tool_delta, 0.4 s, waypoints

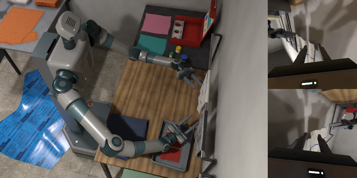R 347 1423 684, 79 -11 60, -61 -9 79, 50. L 406 1423 941, 46 -16 -87, 89 14 44, 49. Base. Camera 2436, -2 84 54, 100 2 0

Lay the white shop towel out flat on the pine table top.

R500499540 L500498538 B500500500
